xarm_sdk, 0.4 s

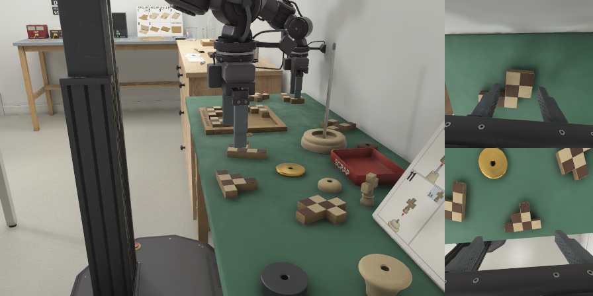R 184 -342 112, 0 0 -100, 0 -100 0, 110. L 496 235 34, 0 0 -100, -11 -99 0, 57. Base. Camera 73 -962 325, 13 92 -37, 99 -14 0
right.set_servo_cartesian([183.8, -341.5, 112.3, 180.0, 0.1, 0.0])
right.set_gripper_position(850)
left.set_servo_cartesian([496.4, 235.2, 33.6, 180.0, 0.1, -6.2])
left.set_gripper_position(442)
base.move(0.0, 0.0, 0.0)

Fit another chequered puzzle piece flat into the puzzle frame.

right.set_servo_cartesian([183.9, -341.6, 112.2, 180.0, 0.1, 0.0])
left.set_servo_cartesian([496.5, 234.7, 22.9, 180.2, 0.2, -6.2])
base.move(0.0, -0.1, 0.0)
